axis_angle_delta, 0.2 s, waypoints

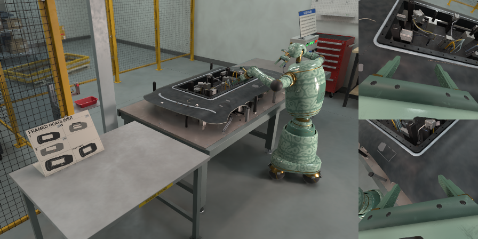R 487 -388 1003, 42 58 -70, 81 -58 1, 100. L 491 435 1015, 76 -1 -65, 0 -100 1, 90. Base. Camera -826 2625 1872, 61 -66 -44, -74 -68 0

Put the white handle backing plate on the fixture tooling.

right position: -0.1 0.0 0.0
left position: -0.1 0.0 0.0
base: -2.2 -4.1 0.1
